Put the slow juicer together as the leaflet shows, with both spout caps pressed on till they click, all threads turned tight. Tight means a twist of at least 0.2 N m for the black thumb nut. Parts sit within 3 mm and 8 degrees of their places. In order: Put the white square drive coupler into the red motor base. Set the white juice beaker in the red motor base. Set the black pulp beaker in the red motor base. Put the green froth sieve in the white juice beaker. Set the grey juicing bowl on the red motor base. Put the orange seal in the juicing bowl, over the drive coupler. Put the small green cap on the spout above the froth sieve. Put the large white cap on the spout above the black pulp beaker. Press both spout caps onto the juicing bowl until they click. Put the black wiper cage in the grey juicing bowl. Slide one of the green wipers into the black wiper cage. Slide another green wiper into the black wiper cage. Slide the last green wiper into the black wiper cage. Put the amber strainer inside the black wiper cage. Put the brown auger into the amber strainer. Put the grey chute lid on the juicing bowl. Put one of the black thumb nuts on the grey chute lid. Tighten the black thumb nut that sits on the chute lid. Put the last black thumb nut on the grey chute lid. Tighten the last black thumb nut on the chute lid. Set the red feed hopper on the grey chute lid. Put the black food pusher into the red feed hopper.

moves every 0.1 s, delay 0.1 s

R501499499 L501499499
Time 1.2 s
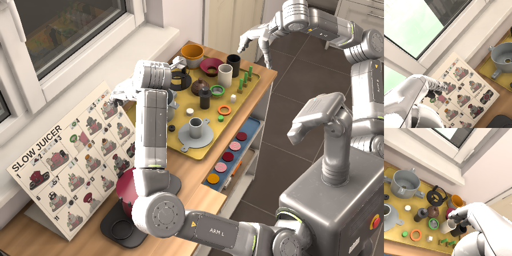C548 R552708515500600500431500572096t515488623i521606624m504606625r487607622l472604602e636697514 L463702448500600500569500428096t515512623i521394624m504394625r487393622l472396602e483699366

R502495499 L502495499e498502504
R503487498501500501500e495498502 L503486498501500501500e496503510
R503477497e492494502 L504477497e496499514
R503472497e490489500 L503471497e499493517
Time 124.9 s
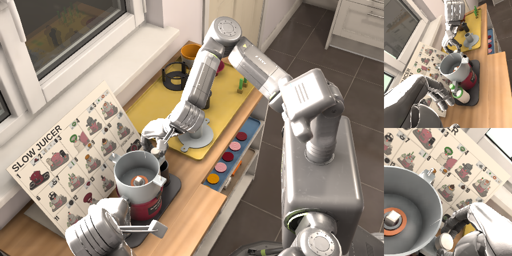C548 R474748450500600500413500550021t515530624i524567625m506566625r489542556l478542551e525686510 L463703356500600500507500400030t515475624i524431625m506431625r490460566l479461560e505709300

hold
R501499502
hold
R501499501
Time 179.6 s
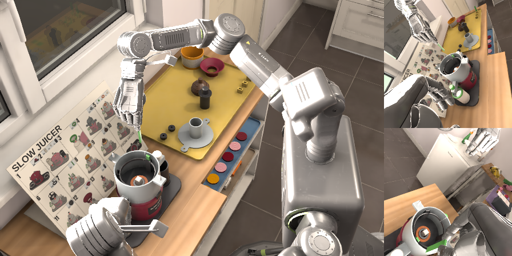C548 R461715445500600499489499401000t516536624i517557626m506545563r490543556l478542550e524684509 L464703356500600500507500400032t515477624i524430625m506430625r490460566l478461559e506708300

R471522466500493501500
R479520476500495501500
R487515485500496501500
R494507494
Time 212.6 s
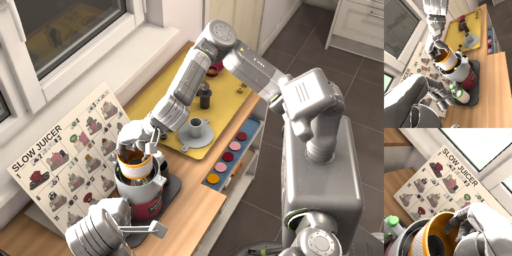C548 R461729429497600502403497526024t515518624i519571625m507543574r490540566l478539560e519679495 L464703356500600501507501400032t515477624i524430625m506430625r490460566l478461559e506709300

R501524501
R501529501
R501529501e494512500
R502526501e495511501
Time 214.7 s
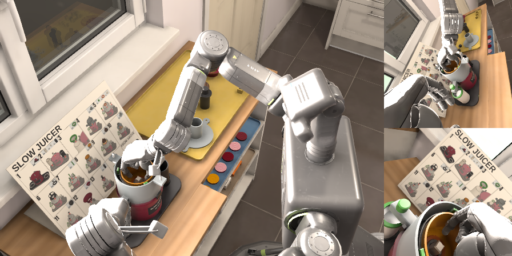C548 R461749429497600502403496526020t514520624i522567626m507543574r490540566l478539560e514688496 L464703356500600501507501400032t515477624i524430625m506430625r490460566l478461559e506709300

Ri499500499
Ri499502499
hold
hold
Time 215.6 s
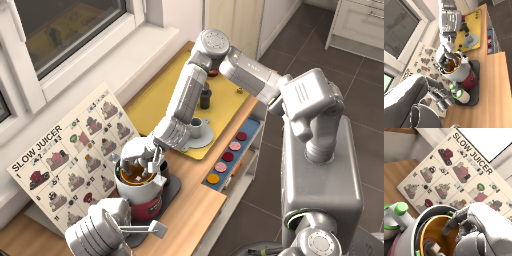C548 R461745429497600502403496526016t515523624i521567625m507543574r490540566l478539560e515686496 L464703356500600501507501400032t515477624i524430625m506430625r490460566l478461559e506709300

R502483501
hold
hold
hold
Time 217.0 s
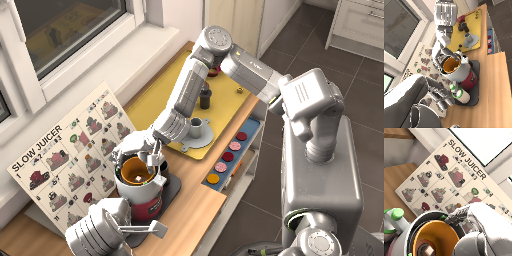C548 R461740429497600502403496526079t515502626i523592627m506600626r490540566l478539560e516684496 L464703356500600501507501400032t515477624i524430625m506430625r490460566l478461559e506709300

Rt500477493i501519494m500507499
Rt500474492i502522493m500507499
Rt500473492i502524492m500508499
Rt499471490i502526490m500509498
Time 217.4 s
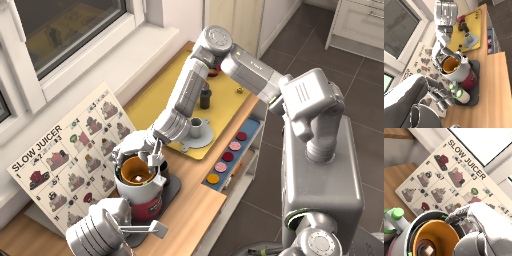C548 R461739429497600502403496526096t516491624i523604625m506603626r490540566l478539560e516684496 L464703356500600501507501400032t515477624i524430625m506430625r490460566l478461559e506709300

R503496505t500506500i500489502m500497499
R507488513t500515501i499480505m500492499e509493510
R511482527t500516502i499481504m500489500e517491521
R515481540t500511501i500487501m500488500
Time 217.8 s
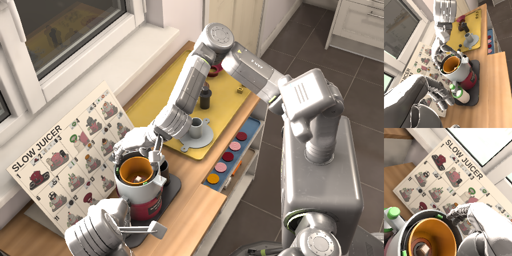C548 R462737432496600502403496526083t515499624i524599625m506596625r490540566l478539560e518683498 L463703356500600501507501400032t515477624i524430625m506430625r490460566l478461559e506709300

R519490549t500506500i500486500m500488500
R520500554500499499500t500504500i500487500m500488500
R520508554t500508500i500488500m500488500e535514545
R520510554t500511500i500488500m500488500e538516542
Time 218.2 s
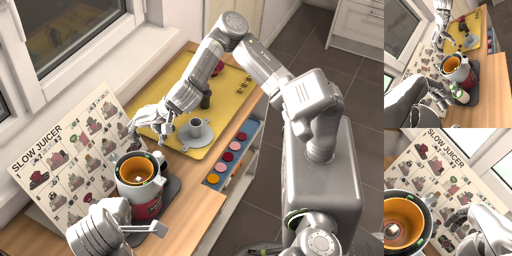C548 R470734452497600502403497525058t515508624i523582625m506581625r490540566l478539560e529684514 L464703356500600501507501400032t515477624i524430625m506430625r490460566l478461559e505709300

R521510554t500511500i500489500m500495500e542519541
R521511554t500510500i500495500m500495500e544523538
R521511554500499499500t500503500e547525534
R520511554t501513497i499493499m500490498r500501498l501500498e549527530
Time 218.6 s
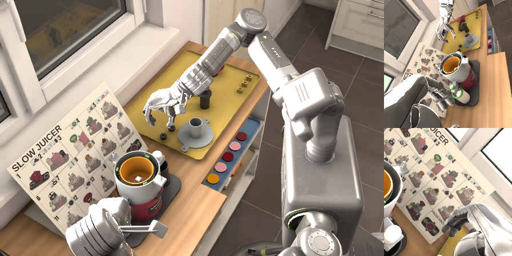C548 R478739474497600502403497525035t515521625i524571625m506571625r490540566l478539560e546691531 L464703356500600501507501400032t515477624i524430625m506430625r490460566l478461559e506709300

R520511555t500503500i500499500m500499500r499500500l501500500e550530525
R520510554t500507498i500496499m500497499l500500499e551528520
R521511553500500499500t499496501i501503501m500504501r500500501l500500501
R520510553
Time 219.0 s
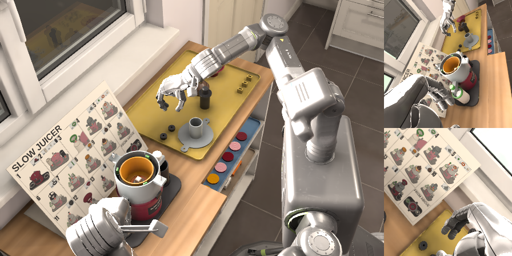C548 R486744496498600501403498524024t515528623i523567625m506567624r490540565l479539559e567703542 L464703357500600501507501400032t515477624i524430625m506430625r490460566l478461559e505709300

R520511553t500496501
R520511553500499500500
R521510553
R521510554500500499500
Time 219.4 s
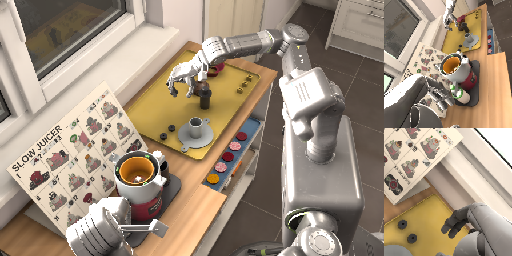C548 R494749518498600501403498523030t515524624i524570626m506570625r490540566l479539560e587715544 L464703357500600501507501400032t515477624i524430625m506430625r490460566l478461559e505709300

R520510553500500499500
R520511553e528520493
R520512552
R519514553500499500500
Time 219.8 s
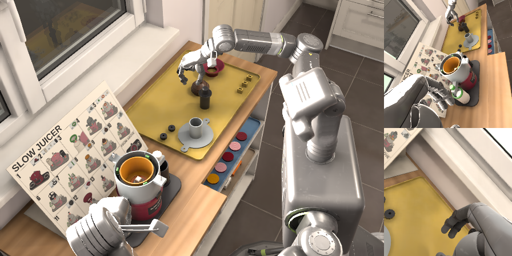C548 R502753539499600500403499523030t515524624i524570626m506570625r490540566l479539560e601723543 L464703357500600501507501400032t515477624i524430625m506430625r490460566l478461559e505709300

R518518550500499499500
R515521545
R512521537
R508517526
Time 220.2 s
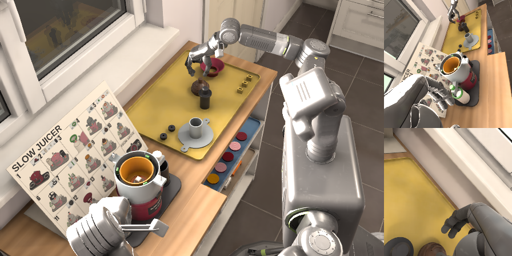C548 R509761559500600500402500522030t515524624i524570626m506570625r490540566l479539560e607727540 L464703357500600500507500400032t515477624i524430625m506430625r490460566l478461559e506709300

R504510515
R502503506
hold
hold
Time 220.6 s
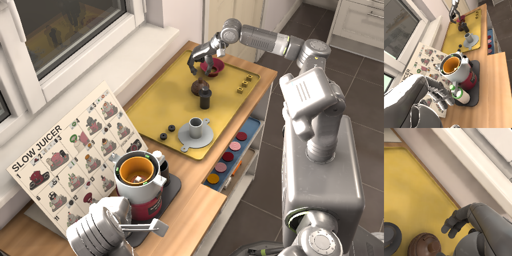C548 R510765565500600500402500522030t515524624i524570626m506570625r490540566l479539560e608727540 L464703357500600500507500400032t515477624i524430625m506430625r490460566l478461559e506709300

hold
R500499499
hold
R499499498
R499499497
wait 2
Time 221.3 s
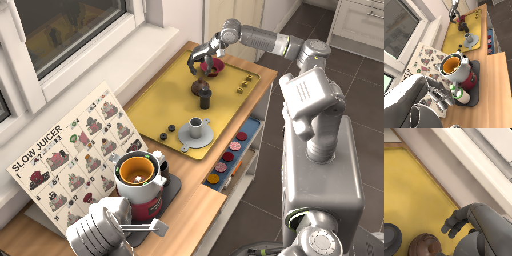C548 R510765565500600500402500522030t515524624i524570626m506570625r490540566l479539560e608727540 L464703357500600500507500400032t515477624i524430625m506430625r490460566l478461559e506709300

hold
R501509499e501504499
R501519499e501505499
R501522499
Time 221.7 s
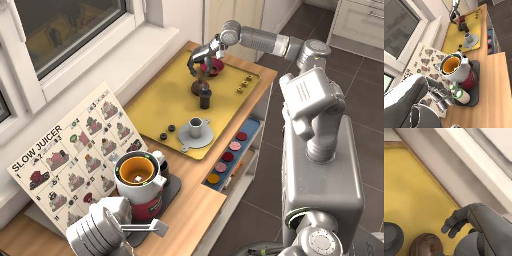C548 R510768564500600500402500522031t515524624i524570626m506570625r490540566l479539560e608727540 L464703357500600500507500400032t515477624i524430625m506430625r490460566l478461559e506709300

R500519499500501500500
R500510499
R500503499500500500500
hold
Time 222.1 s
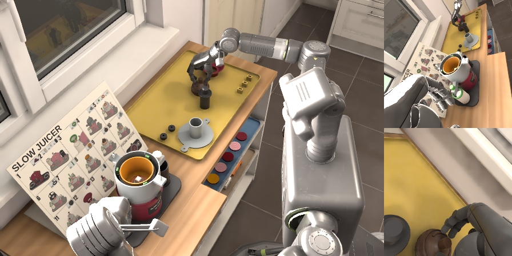C548 R510775564500600500403500523031t515524624i524570626m506570625r490540566l479539560e609728540 L464703357500600500507500400032t515477624i524430625m506430625r490460566l478461559e506709300

hold
Rt500503500i500496499m500497500
Rt500505500i500493499m500495500
Ri500494500m500495500
Rt500504500i500496500m500495500
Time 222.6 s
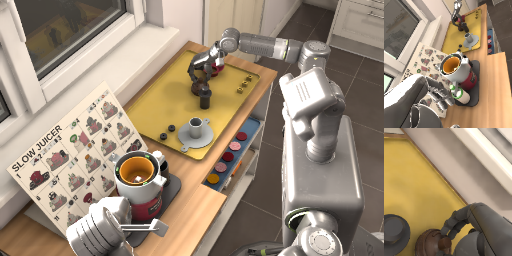C548 R510775564500600500403500522023t515527624i524565625m506566625r490540566l479539560e609728540 L464703357500600500507500400032t515477624i524430625m506430625r490460566l478461559e506709300

Rt500503500i500496500m500495500
Rt500503500i500495500m500495500
Rt500504500m500495500
Rt500504500i500495500m500495500
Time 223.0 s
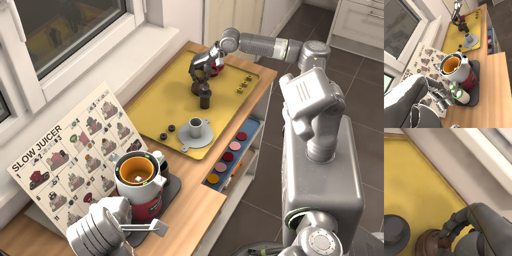C548 R510775564500600500403500522014t515531624i524560625m506560625r490540566l479539560e609728540 L464703357500600500507500400032t515477624i524430625m506430625r490460566l478461559e506709300

Rt500499500i500495500m500499500
Rt500503499i499498499m500498499
Rt501510497i499497498m500496497r500500498l500500498
Rt501512497r500500497l501500497
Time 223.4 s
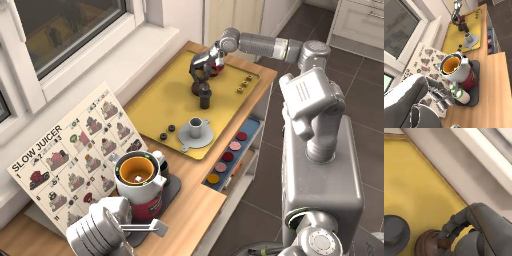C548 R510775564500600500403500522011t515531624i524557625m506558626r490540566l479539560e609728540 L464703357500600500507500400032t515477624i524430625m506430625r490460566l478461559e506709300

Ri499497499m500496498r500500497
R499497499i499496499r500500497l501501497
R495489496m499495498r500500497
R490479491i499495498r500500497l500500498
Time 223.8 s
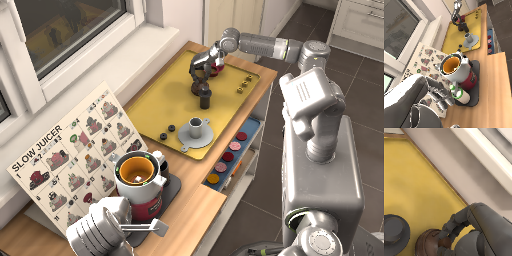C548 R510774564500600500403500522010t516533624i524558625m507559625r490540562l479540556e609728540 L464703357500600500507500400032t515477624i524430625m506430625r490460566l478461559e505709300

R480470483i499494498m500494498r500500497l500500498
R472464476t500510497l500500498
R466461469t500512496m500494497r500501497l500501498
R468463465t501513496i498494498m499493497l500501498
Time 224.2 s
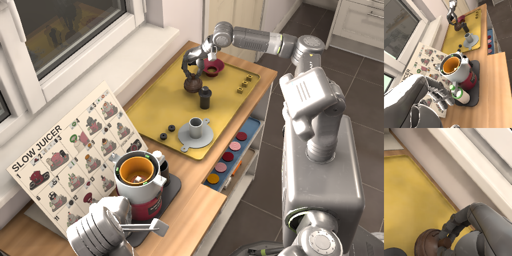C548 R501763557500600500403500522010t515533624i524558625m507558625r490540559l479540553e603724542 L464703357500600500507500400032t515477624i524430625m506430625r490460566l478461559e506709300

R472467459
R476470454i498493498r499501499l500501499
R481474450500501500500
R484477446
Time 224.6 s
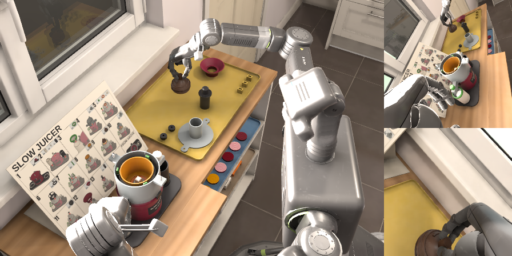C548 R489750541500600500403500522009t515533624i524558625m506558625r490541557l478541551e591717544 L464703357500600500507500400032t515477624i524430625m506430625r490460566l478461559e505709300

R487479445r500502499
R487480445e472479498
R487480445e470476496
R487479445e465473493
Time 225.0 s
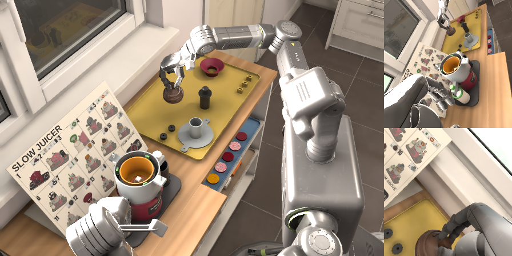C548 R483742519500600500403500523009t515533624i523558626m506558625r490543556l478542551e580711544 L464703357500600500507500400032t515477624i524430625m506430625r490460566l478461559e506708300

R487480445e462474490
R486478444e461472487
R487479445e461470483
R488479445499501501500
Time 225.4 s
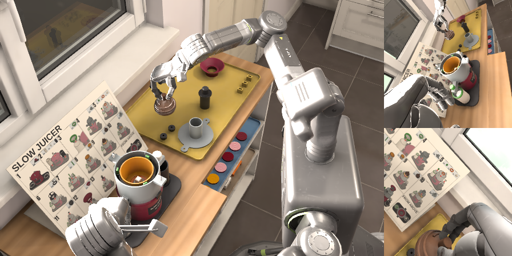C548 R477735496500600500403500523009t515533624i523558626m506558625r490543556l478542551e565699540 L464703357500600500507500400032t515477624i524430625m506430625r490460566l478461559e505709300

R487479445
R487480445
R487480446500500500500e462472467
R487480446e464473464
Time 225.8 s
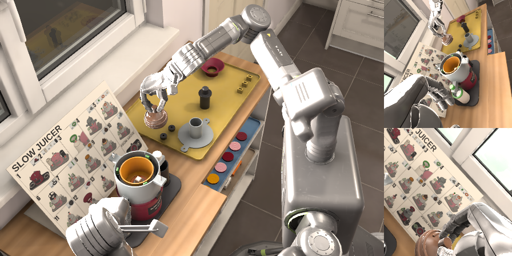C548 R472727474500600499403500524009t515533624i523558626m506558625r490543556l478542551e549688531 L464703356500600500507500400032t515477624i524430625m506430625r490460566l478461559e505709300

R487479446t500513496e466474460
R488480446e468477458
R488484446e470480456
R488489445e471484454
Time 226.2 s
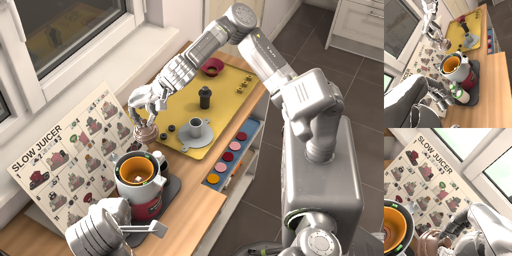C548 R466720452500600500403500524009t515533624i523557626m506558625r490543556l478542551e535678515 L464703356500600501507500400032t515477624i524430625m506430625r490460566l478461559e505709300

R490502449500501500500
R493513455
R496518468
R499516481
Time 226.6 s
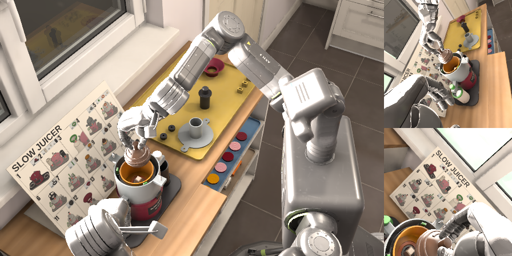C548 R462722432501600500403501525009t515533624i523557626m506558625r490543556l478542551e524673498 L464703356500600501507501400032t515477624i524430625m506430625r490460566l478461559e506709300

R500508493499500501500
hold
hold
hold
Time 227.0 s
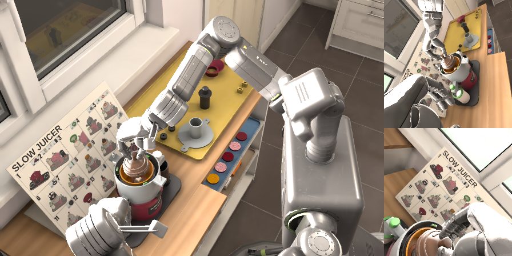C548 R461725428500600500403500525009t515533624i523557626m506558625r490543556l478542551e521675494 L464703356500600501507501400032t515477624i524430625m506430625r490460566l478461559e506709300

hold
hold
R502499501
R503499502
R502498503
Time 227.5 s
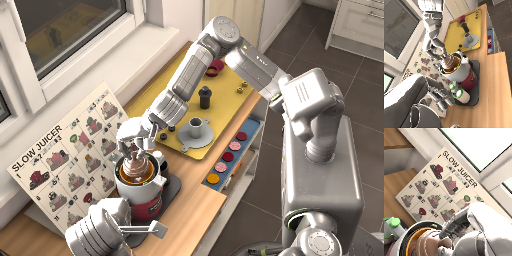C548 R461726428500600500403500525009t515533624i523557626m506558625r490543556l478542551e521675494 L464703356500600501507501400032t515477624i524430625m506430625r490460566l478461559e506709300

hold
hold
hold
R502499500501499500500
R503500500501499501500
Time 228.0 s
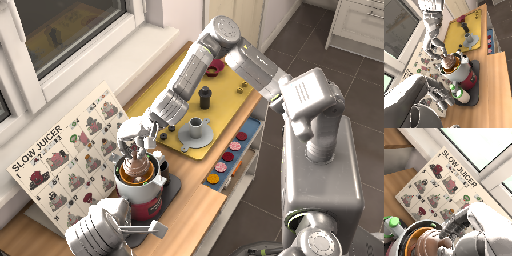C548 R461725429500600500403500525009t515533624i523557626m506558625r490543556l478542551e521675495 L464703356500600501507501400032t515477624i524430625m506430625r490460566l478461559e506709300

R503500500501498502500
R502501500
R501506501501499501500
R501514501e498503499
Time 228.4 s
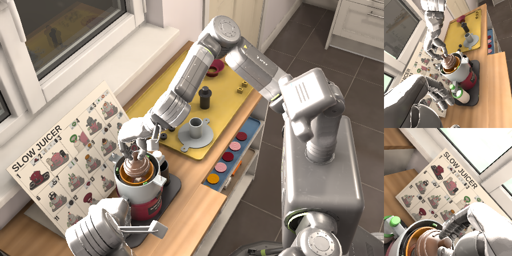C548 R462726428498600501403498523009t515533624i523557626m506558625r490543556l478542551e521675495 L464703356500600501507501400032t515477624i524430625m506430625r490460566l478461559e506709300

R501522501e496506500
R502525501e494509499
R502521501e495509501
R502515501e496507500
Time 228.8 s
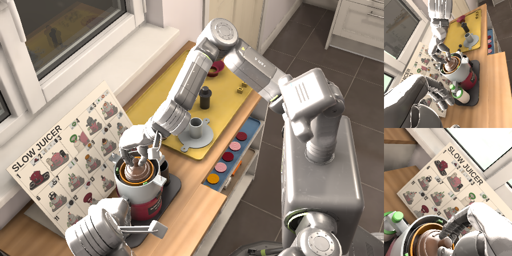C548 R462734428498600502403498523009t515533624i523557626m506558625r490543556l478542551e519677495 L464703356500600501507501400032t515477624i524430625m506430625r490460566l478461559e506708300

R501509501
R501506501
R502504500
hold
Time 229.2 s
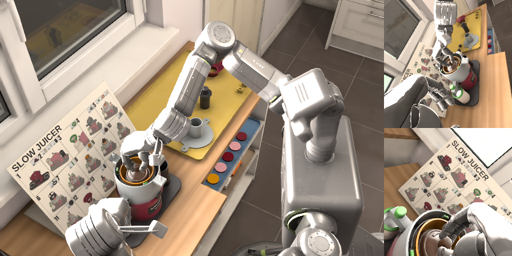C548 R462740429498600502403498523009t515533624i523557626m506558625r490543556l478542551e518680495 L464703356500600501507501400032t515477624i524430625m506430625r490460566l478461559e506709300

R501499501
hold
Rt499513496i499493497
R501500501
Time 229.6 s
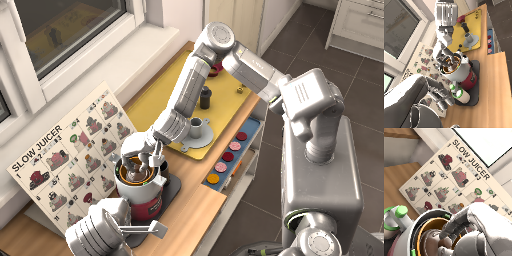C548 R462740428498600502403498523009t515533624i523557626m506558625r490543556l478542551e518680495 L464703356500600501507501400032t515477624i524430625m506430625r490460566l478461559e506709300

R501503501
R501506501
R501506501
R501504501
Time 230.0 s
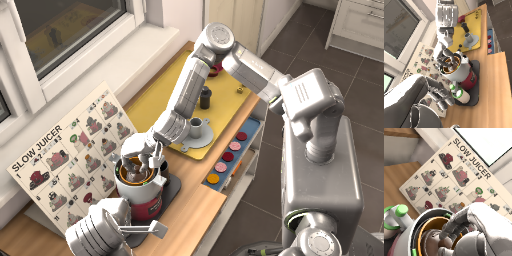C548 R462742429498600502403498523009t514533624i524557625m506558625r490543556l478542551e518681495 L464703356500600501507501400032t515477624i524430625m506430625r490460566l478461559e506709300

R501502501
hold
R501499501
hold
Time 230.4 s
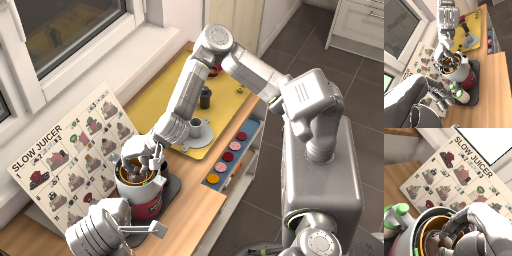C548 R462744428498600502403498523009t514533624i524557625m506558625r490543556l478542551e517681495 L464703356500600501507501400032t515477624i524430625m506430625r490460566l478461559e506709300

R501500501t501510497i499496499m500495498
Rt500503499i500499499m500498499
Rt500499500i500501500m500501500
Rt500499500i500501500m500501500
Rt500498500i500502500m500502500
Rt500498500i500502500m500503500
Rt500494500i500507500m500507500r500499501l500499501
Ri500508500m500507500r500499502l500499504
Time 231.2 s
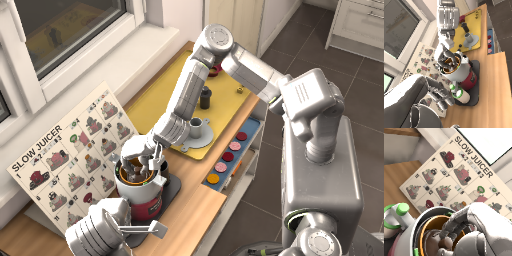C548 R462744429498600502403498523014t514530624i524559625m506561626r490543556l478542551e517682495 L464703356500600501507501400032t515477624i524430625m506430625r490460566l478461559e505709300

R501497501t501497500r500498506l500499503
R501493501r500499504l501499506
R501488501r500497504l501499504
R501484501r500498504l501499504
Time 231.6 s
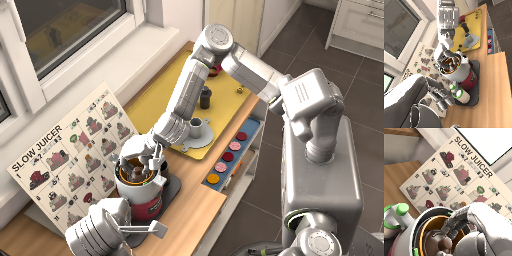C548 R462743429498600502403498523026t515526624i524567625m506568626r490541561l478540555e517681495 L464703356500600501507501400032t515477624i524430625m506430625r490460566l478461559e506709300

R502483501
R502488501
Rr500501501
Rr500501501
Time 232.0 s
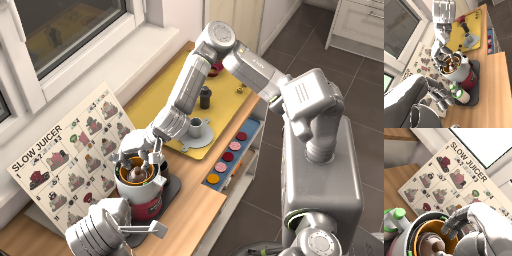C548 R462737429498600502403498523026t515526624i524567625m506568626r490539564l479539559e518679495 L464703356500600501507501400032t515477624i524430625m506430625r490460566l478461559e506709300

Rr500501501
hold
R504495505500498500500t500494500i500506500m501506499r500500501
R509488513500496500500t500488500i500512500m501511499e511495515
R516483525499493500500t500484500i499516500m500516500e520495528
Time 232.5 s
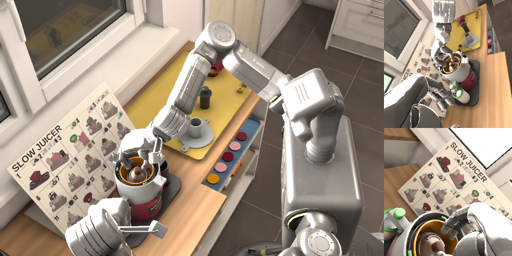C548 R462737429498600502402498522029t515525624i524569625m506569625r490540566l479539559e519679496 L464703356500600501507501400032t515477624i524430625m506430625r490460566l478461559e506709300

R522483535499491500500t500486500i499514500m500514500e528499540
R523489537500488499500e530505544
R519496530500484499500
R516502526500481499500
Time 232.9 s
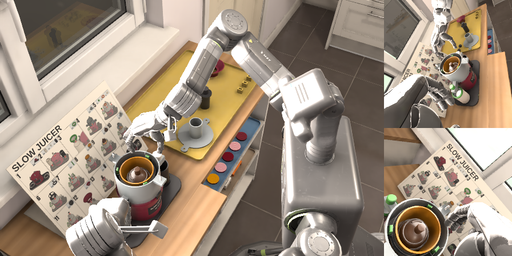C548 R469731441498600501401498510063t515508624i523586625m506587625r490540566l479539559e529679510 L464703356500600501507501400032t515477624i524430625m506430625r490460566l478461559e505709300

R517507529500480500500
R520509533500480500500
R522510535500480500500
R521511535500480499500
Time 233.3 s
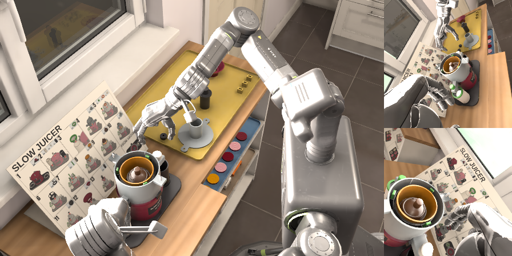C548 R476734452498600501402498482065t515506624i523587625m506588625r490540566l479539559e541687526 L464703356500600501507501400032t515477624i524430625m506430625r490460566l478461559e506709300

R521511535500480499500
R519511533500480499500e537524522
R518511531500480500500e537520518
R517512529500479500500e532521514
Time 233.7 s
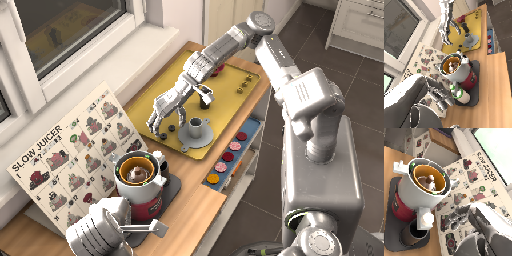C548 R484739466499600500410499455066t515506624i523587625m506588625r490540566l479539559e557699538 L464703356500600501507501400032t515477624i524430625m506430625r490460566l478461559e506709300

R516512527500479499500e527521511
R516514529501481499500e525518508
R518518532501483499500e528516507
R521522536500485500500
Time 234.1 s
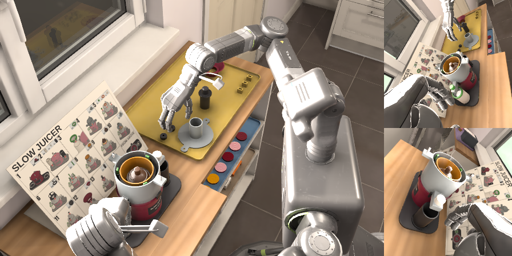C548 R491744478499600500426499432066t515506624i523587625m506588625r490540566l479539559e569707542 L464703356500600501507501400032t515477624i524430625m506430625r490460566l478461559e505709300

R524527541500487500500
R523530541501489500500
R521532539501489499500
R517528531500490499500
